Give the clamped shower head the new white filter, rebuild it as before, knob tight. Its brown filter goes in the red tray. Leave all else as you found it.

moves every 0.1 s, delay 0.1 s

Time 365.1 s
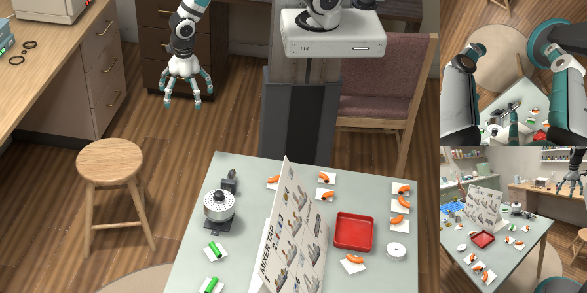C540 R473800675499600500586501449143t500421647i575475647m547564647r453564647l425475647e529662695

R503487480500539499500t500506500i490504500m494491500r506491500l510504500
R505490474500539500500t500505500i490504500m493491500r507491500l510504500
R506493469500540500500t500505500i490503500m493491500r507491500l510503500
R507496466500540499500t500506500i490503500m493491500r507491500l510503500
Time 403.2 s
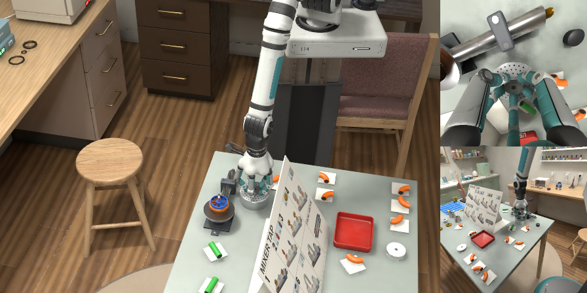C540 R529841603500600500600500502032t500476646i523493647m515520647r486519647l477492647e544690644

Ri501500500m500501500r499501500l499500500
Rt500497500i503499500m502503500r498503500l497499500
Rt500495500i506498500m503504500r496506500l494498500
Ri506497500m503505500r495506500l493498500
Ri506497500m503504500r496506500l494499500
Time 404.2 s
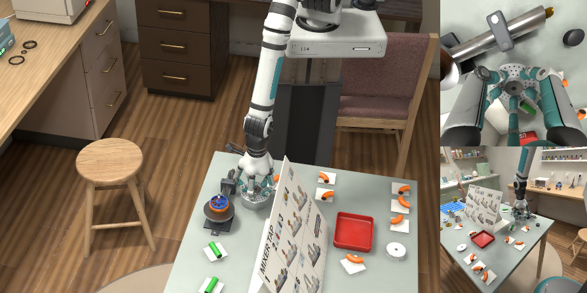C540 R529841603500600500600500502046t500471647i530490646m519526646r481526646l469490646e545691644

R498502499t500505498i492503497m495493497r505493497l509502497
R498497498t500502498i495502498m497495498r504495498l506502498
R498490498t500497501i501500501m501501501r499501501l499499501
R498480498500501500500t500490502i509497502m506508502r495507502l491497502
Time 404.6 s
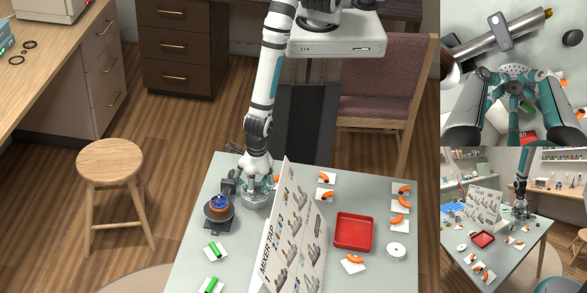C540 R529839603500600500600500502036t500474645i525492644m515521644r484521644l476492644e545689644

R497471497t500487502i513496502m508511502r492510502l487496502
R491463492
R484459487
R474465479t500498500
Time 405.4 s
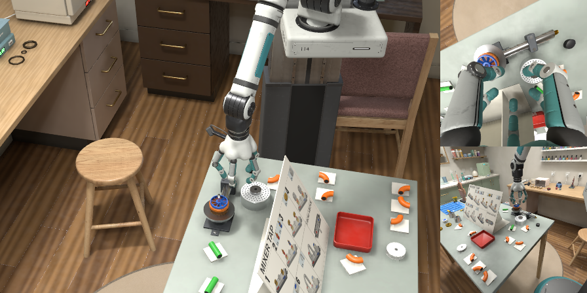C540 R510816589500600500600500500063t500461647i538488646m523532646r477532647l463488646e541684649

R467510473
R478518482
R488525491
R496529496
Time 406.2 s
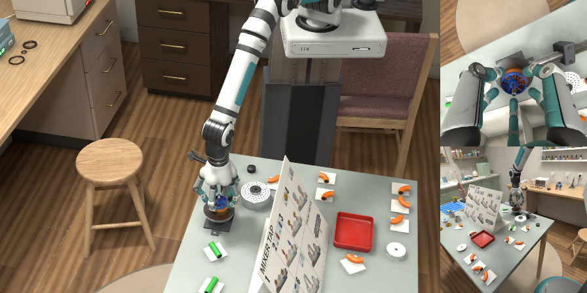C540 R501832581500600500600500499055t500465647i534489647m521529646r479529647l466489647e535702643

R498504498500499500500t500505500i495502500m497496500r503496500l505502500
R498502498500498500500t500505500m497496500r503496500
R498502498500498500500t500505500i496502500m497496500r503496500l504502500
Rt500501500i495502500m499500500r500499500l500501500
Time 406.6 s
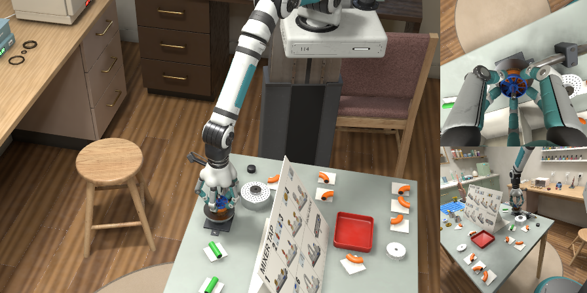C540 R500832581500600500600500501047t500470647i530490647m519526647r481526647l469490647e535702643

hold
Rt500503499i499500499m498498499r502498499l502501499
R499503497t500507497i495501497m495493497r505493497l508502497
R499502497t500508497i493502497m494491496r507491496l510503496
R499495498l509503497
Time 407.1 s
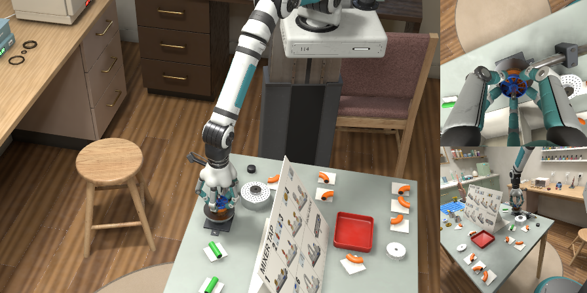C540 R501832581500600500600500502045t500471647i528491646m519526647r482526647l470490646e535703643

R498488498
R498481498m494493497
R499477499r505493497
R499472501
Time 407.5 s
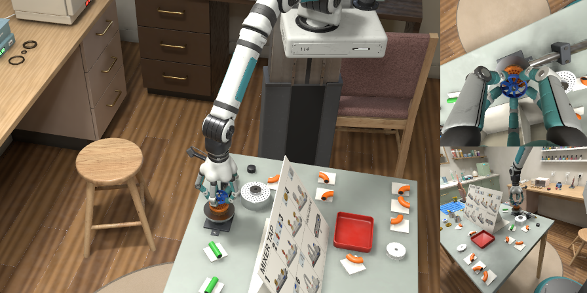C540 R501824581500600500600500502045t500471647i528491646m519525647r482525647l471490646e536697645

R500471505
R502480515
R506492525
R517500532
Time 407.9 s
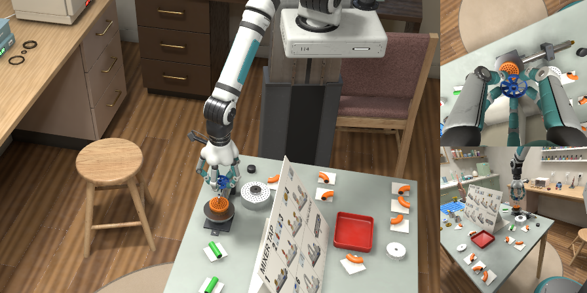C540 R502814588500600500600500502045t500471647i528491646m519525647r482525647l471490646e538686650

R529504534
R539506531
R543506524
R541507513
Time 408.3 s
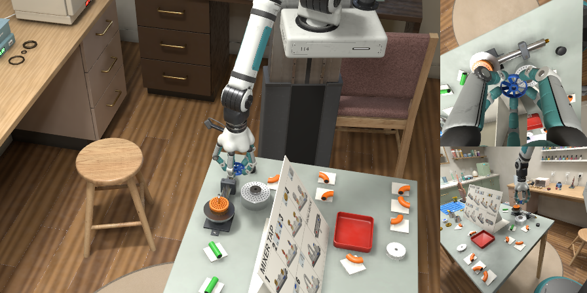C540 R518816602500600499600500502045t500471647i528491646m519525647r482525647l471490646e545676655

R534509503
R521513498
R509515497
R502511498
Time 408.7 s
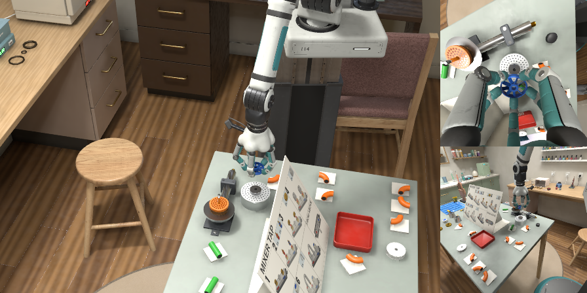C540 R529820604500600500600500502045t500471647i528491646m519525647r482525647l471490646e549676653

hold
hold
R499502498
hold
hold
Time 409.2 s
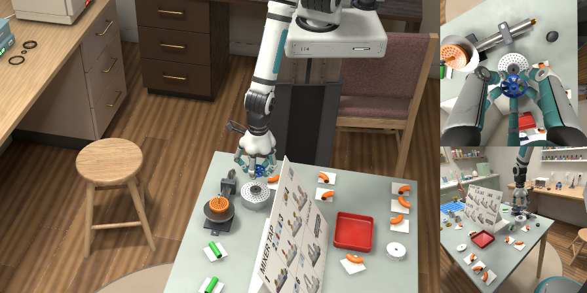C540 R529821603500600500600500502045t500471647i528491646m519525647r482525647l471490646e549676653

R498509498
R498517498
R498527498
R498532498
R498532499i493502497r505492497l507504498
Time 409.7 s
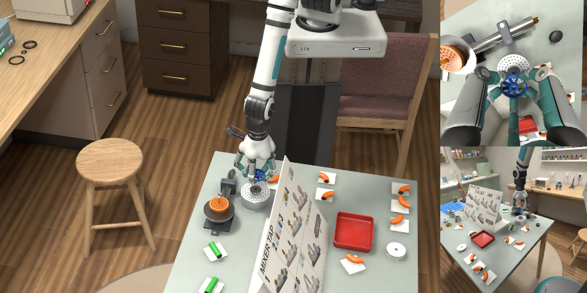C540 R529829603500600500600500502045t500471647i528491646m519525647r482525647l471490646e547683648

R498526499
R499519499
R499513499t500505498i495501498m495495498r504494498l506503498
R499508498t500502499i498500499m498498499r501498499l502501499
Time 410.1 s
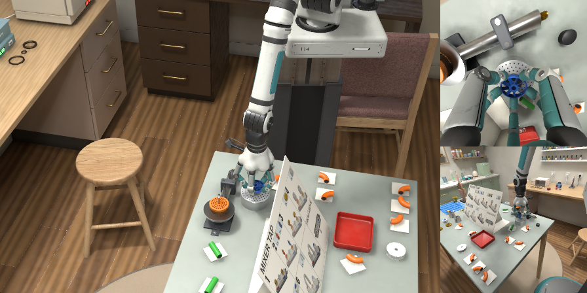C540 R529838603500600500600500502045t500471647i528491646m519525647r482526647l470491647e545688645

Rt500499500i501500500m501500500r500500499l500499500
Rm501500500r500501500l499500500
Rt500499500i501500500m501501500r499501500l499500500
Rt500499500l499500500
Rt500497500i503499500m501503500r498502500l497499500
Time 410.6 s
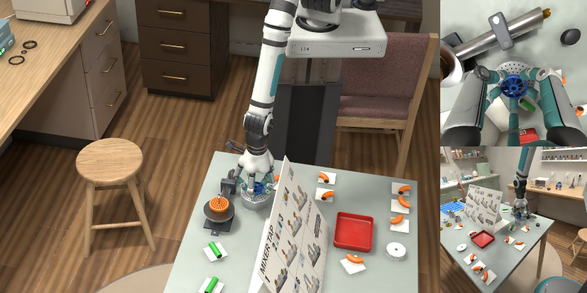C540 R529839603500600500600500502049t500469647i530491646m520527647r481527647l469490647e545689644

Rt500493500i506498500m503505500r496505500l494498500
Rr497504500
Rm501502500r499502500l498499500
hold
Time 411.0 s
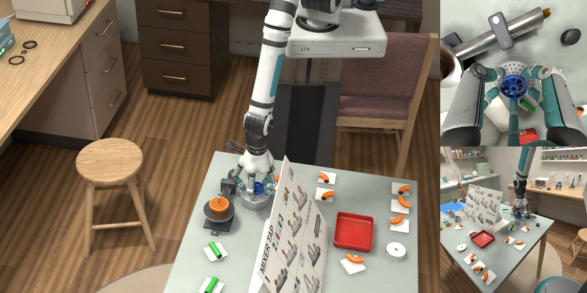C540 R529839603500600500600500502060t500463647i535489646m523531647r478531647l464488647e545689644

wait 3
R498496498t500497500i503499501m501502500r498502500l497499500
R498489498t500495500i505498501m503504500r497504500l495499500
R497480498i504498500
R495472496
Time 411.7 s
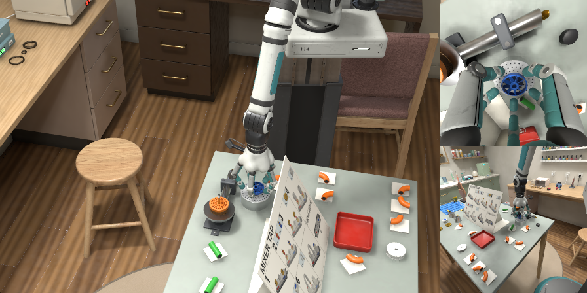C540 R529835603500600500600500502066t500459647i539488647m524533647r476533647l462487647e546685647

R488464490
R480462484500501500500
R470470476
R462482470
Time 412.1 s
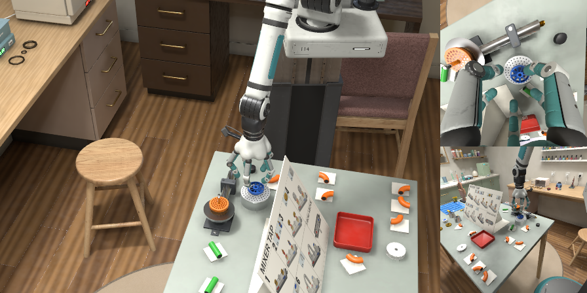C540 R523819599500600499600500501069t500458647i540487646m525535647r475535647l460487647e546679652

R457493467501500500500
R457500467
R464508471
R473514478
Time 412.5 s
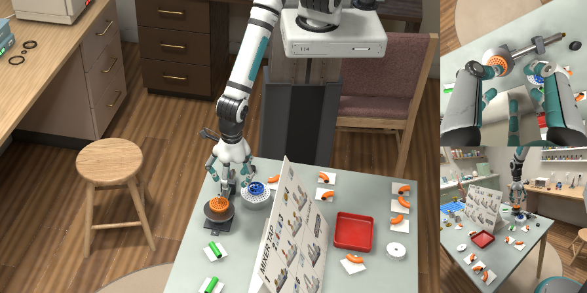C540 R506816586500600500600500501069t500458647i540487646m525535647r475535647l460487647e539689647

R484523487
R493530494500501500500
R497532497
R498530497t500503500i499501500m499498500r501498500l503501500
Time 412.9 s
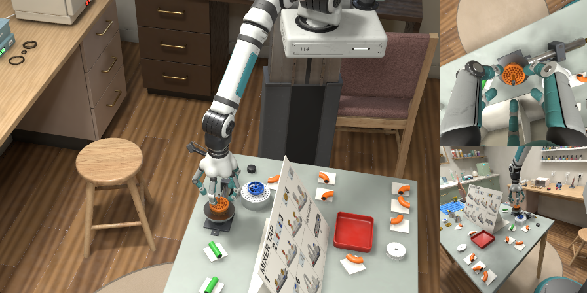C540 R501826582500600501600500500069t500457647i540487646m525535647r475535647l460487647e535700644

R498525498t500506500i496502500m497495500r503495500l506502500
R499518498
R499509498t500506500i495501500m496495500r503495500l506502500
Rt500506500i495501500m496496500r503495500l506502500
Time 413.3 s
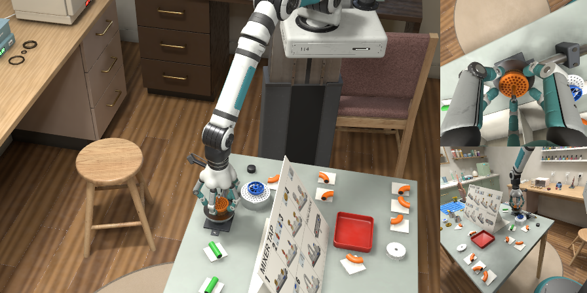C540 R500834581500600500600500500060t500463647i537488646m523531647r478531647l465489647e534704642

R498502498500499501500t500506500i495501500m496496500r503496500l506502500
R498503497500498500500t500506499i496501500m499499499r504496499l501500499
Rt500501499i496502500r501499499
R498503498t500504499i497501499m497495498r502497499l506502498
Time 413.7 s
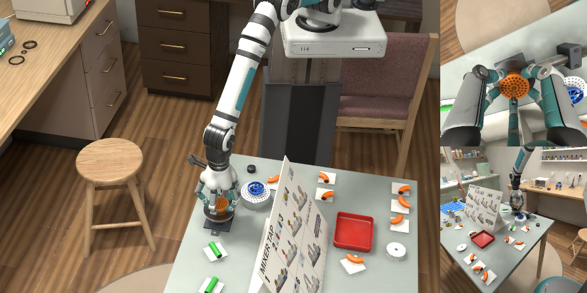C540 R501834581500600500600500502053t500468647i533489647m521529647r480528647l467489647e534705642

Rt500507498i493502498m493491497r505492497l511504497
R498502498t500509497i491502496m492489496r507490496l513504496
R498501498
R498495498l511504496
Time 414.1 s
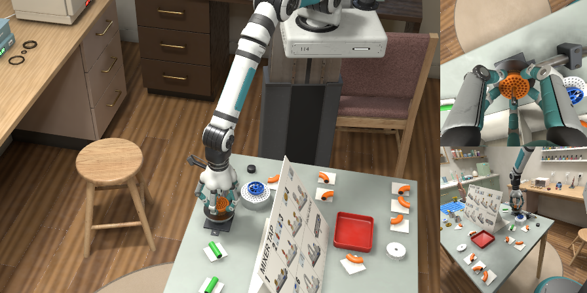C540 R500835581500600500600500502051t500468647i532490646m521528647r480527647l469490647e534704642

R498487498m493491496
R499479498
R499475498500500500500
R499471499
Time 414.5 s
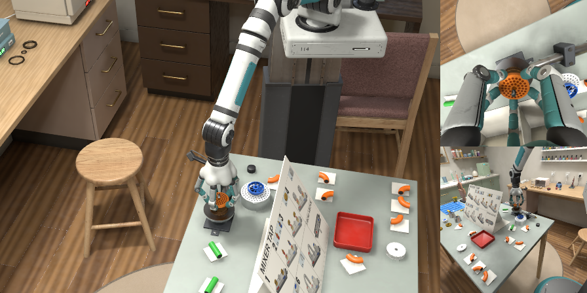C540 R501827581500600500600500502051t500469647i531490646m521528647r480527647l469490647e536698644

R499470502
R501476512
R504486522
R515497531
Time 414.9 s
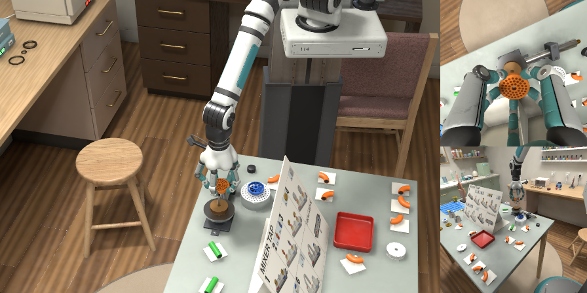C540 R501815586500600500600500502051t500469647i531490646m521528647r480527647l469490647e538687649

R527503535
R538505534
R544506527
R543507514m492492496l510505496
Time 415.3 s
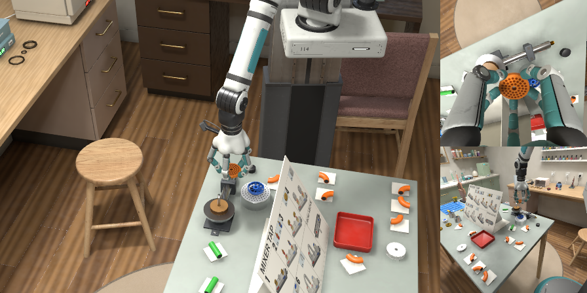C540 R512815599500600500600500502051t500469647i531490646m521528647r480527647l469490647e542678654

R537509504
R524513498
R511516497
R503511498
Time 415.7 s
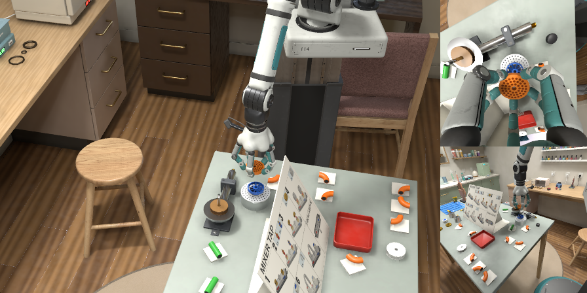C540 R529819603500600500600500502051t500469647i531490646m521529647r480527647l468490647e549676653

R499505498
hold
hold
R498508498
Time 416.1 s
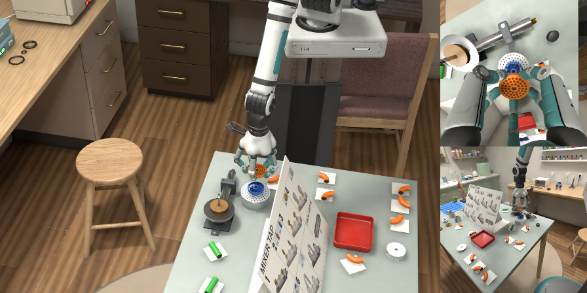C540 R529821603500600500600500502051t500469647i531490646m521529647r480527647l468490647e549676652

R497515498
R497524499
R497529499
R498528499
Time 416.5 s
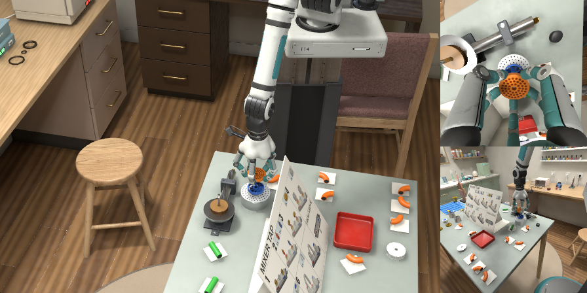C540 R529828603500600500600500502051t500469647i531490646m521529647r480527647l468490647e547682648

R499522498
R499516498
R499512499t500506498i494502498m494494498r505493497l508504497
Rt500502499i498501499m498498499r502498499l503501499
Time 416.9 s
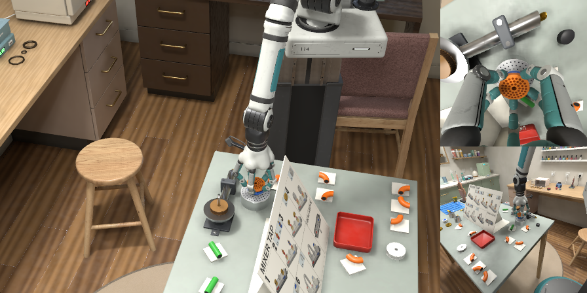C540 R529836603500600500600500502051t500469647i531490646m521529647r480527647l468490647e545687645

Rt500499500i501500500m500501500r500501500l499500500
hold
Rt500499500i501499500m500501500r499500500l499500500
Rt500499500m500501500r499500500l499500500
Rt500497500i503499500m502502500r498502500l497499500
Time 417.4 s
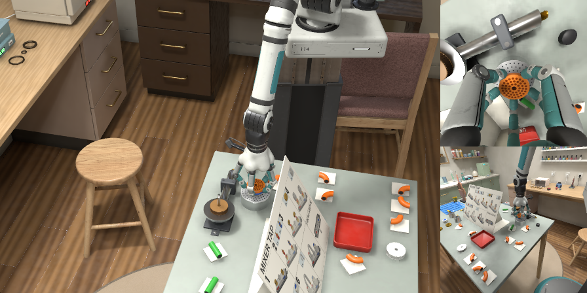C540 R529837603500600500600500502055t500467647i533490646m522530647r479529647l467489647e545687645

Rt500492500i506498500m504505500r496506500l494498500
Rr497505499
Ri503499500m502502499r499503499l497499499
Rt500499500m500499500
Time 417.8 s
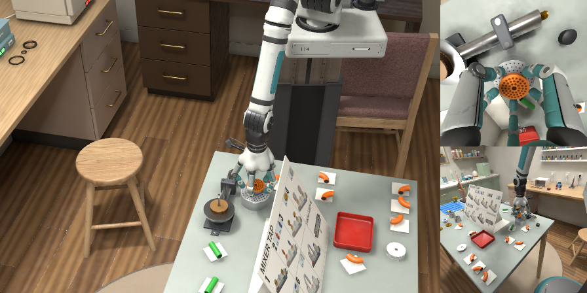C540 R529837603500600500600500502066t500460647i538488646m525534647r476533647l462488647e545687645

hold
Rm499499500
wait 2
R499497498t500497500i503499501m501502500r498502501l497499501
R498491498t500500499i500500501m500499500r500500501l500500501
R498482499m500499500
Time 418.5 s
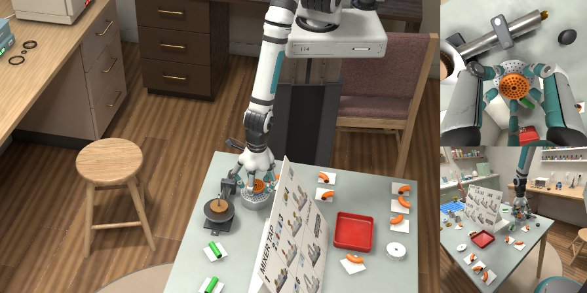C540 R529835603500600500600500502067t500458647i539487647m524534647r476534646l461487647e546685646

R497474499i499500500m499499500l501500500
R493465499
R489463499
R483473500
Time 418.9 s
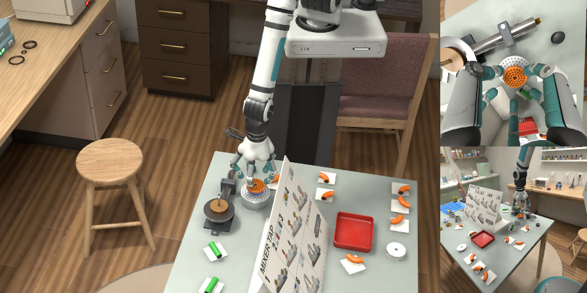C540 R528824603500600500600500502065t500459646i539488647m524533647r476533647l461487647e547679651

R476487498
R467496490
R460500482
R458501473
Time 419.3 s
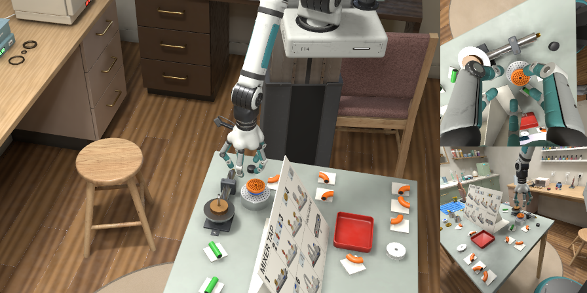C540 R518816602500600500600500502065t500459646i539488647m524533647r476533647l461487647e544676655

R461502466
R471502462
R481504463
R490512471
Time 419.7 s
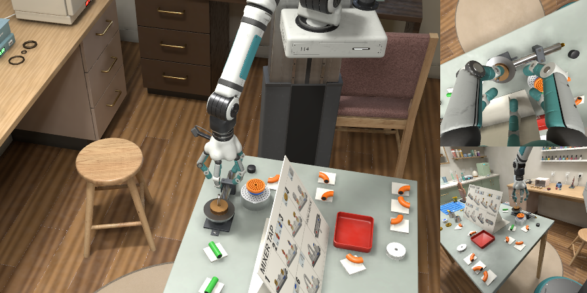C540 R502816588500600500600500502065t500459646i539487647m524533647r476533647l461487647e537689648

R494522482
R497531491
R498536495
R499535498
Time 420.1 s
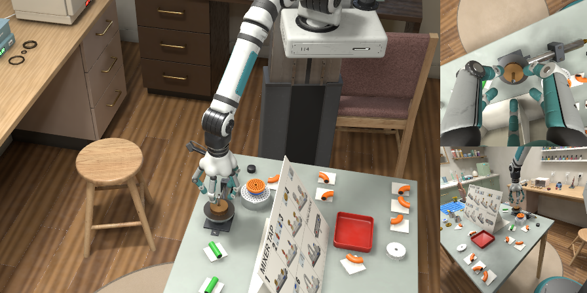C540 R500825581500600500600500502065t500459646i539487647m524533647r476533647l461487647e535699644

R498531498i497501500m499498500r501498500l502501500
R498524498t500504501i494502500m497496500r503495500l506502500
R498517498m497496500
Rt500504500i494502500m497496500r503495500l506502500
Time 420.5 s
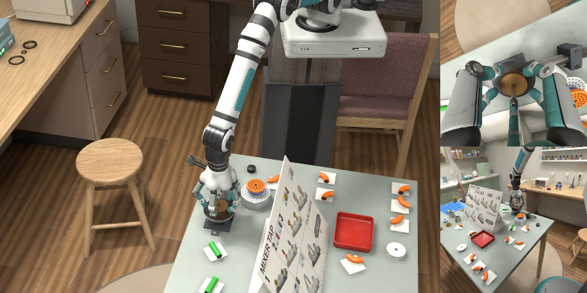C540 R500836581500600500600500502060t500461647i535489647m522531647r478531647l464488647e534706642

R499504498500499500500t500506500i494502500m497496500r503495500l506502500
Rt500506500i494502500m497496500r503495500l506502500
R498503498500498500500t500505500i494502500m497496500r504495500l503501500
R498503498t500506499i499500499m500500499r501499499l501501499
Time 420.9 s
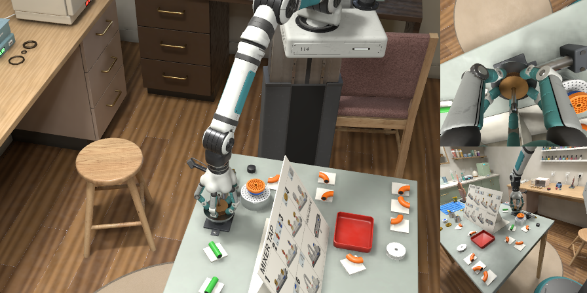C540 R500837581500600500600500503050t500468647i530490648m520527647r481526647l469490648e534706642

Rt500506500
Rt500504498i491503496m495493497r506493496l509503496
Rt500508496i484505494m491487495r510487494l516505494
R499501498t500511494i479506491m488483492r513482491l520506491
R499495498i481506492l519507492
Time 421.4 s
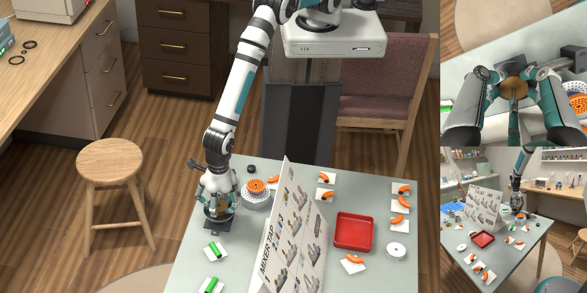C540 R500837581500600500600500504046t500470646i529491647m519526646r481525647l470489647e534706642

R498486498m489486493r512484492
R498478498t500512495l518508492
R498473498
R498469498
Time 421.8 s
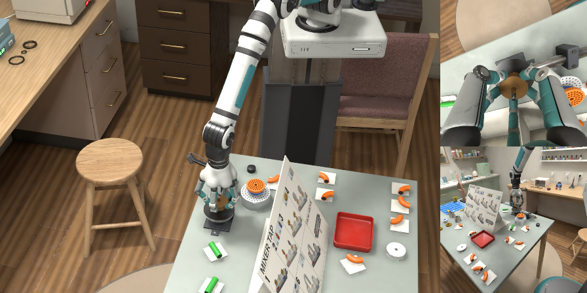C540 R500829581500600500600500504046t500470646i529491647m519526646r481525647l470489647e535700643

R499468498
R502469502501503500500
R508472509501505500500
R518482521500507500500
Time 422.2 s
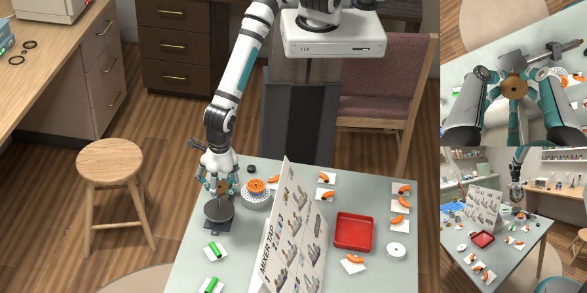C540 R502816584499600500600501500046t500470646i529491647m519526646r482525647l471490647e538689648

R527495532500509499500
R532502539501510499500
R534504540501510500500
R539504536501510500500m488486493l518508492
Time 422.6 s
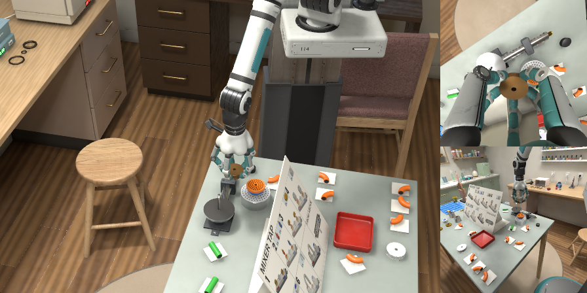C540 R516814600499600500599501486046t500470646i529491647m519526646r482525647l471490647e544676655

R544505530501510499500
R548506522500510499500
R551507515500510499500
R553507507501509499500
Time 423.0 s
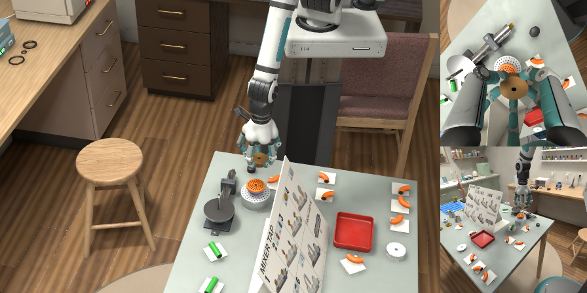C540 R534815610499600499596500473046t500470646i529491647m519526647r482525647l471490647e551670658

R553506501501509500500
R553506495500510500500
R553506491500510499500
R553507485500510499500
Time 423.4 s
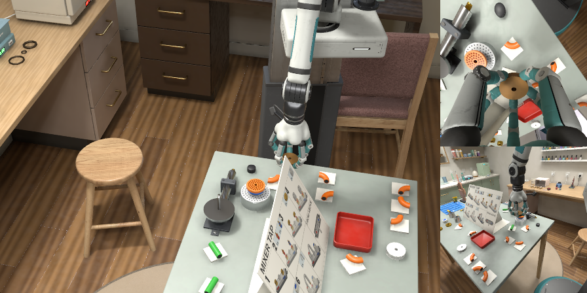C540 R560818610499600500591501458046t500470646i529491647m519526647r482525647l471490647e566667656

R551507480500509499500
R548506474500509499500m487486492l517509492
R545506469500510499500
R539506462500510499500
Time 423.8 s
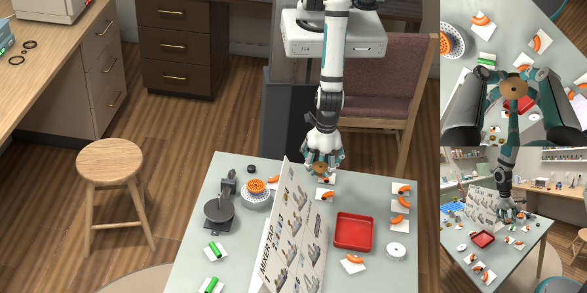C540 R582820601499600500584501445046t500471646i529491647m519526647r482525647l470490647e578671650

R533505456500510499500
R527504450500510499500
R523505448500509499500
R519507450500509500500
